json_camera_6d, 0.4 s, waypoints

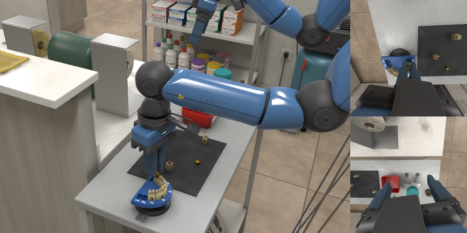R 72 -257 1149, -27 77 57, 25 -52 82, 94. L -48 116 842, -3 84 54, 61 -41 68, 10. Base. Camera 632, 4 -84 -54
{"right": {"position": [0.072, -0.257, 1.149], "rotation": [-0.929, -0.367, 0.051, 0.249, -0.516, 0.819], "gripper": 0.094}, "left": {"position": [-0.048, 0.116, 0.842], "rotation": [-0.793, -0.350, 0.499, 0.608, -0.410, 0.680], "gripper": 0.010}, "base": [0.000, 0.000, 0.000]}

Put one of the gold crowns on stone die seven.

{"right": {"position": [0.072, -0.257, 1.149], "rotation": [-0.929, -0.367, 0.051, 0.249, -0.516, 0.819], "gripper": 0.094}, "left": {"position": [-0.048, 0.123, 0.846], "rotation": [-0.793, -0.349, 0.499, 0.608, -0.410, 0.680], "gripper": 0.007}, "base": [0.000, 0.000, 0.000]}
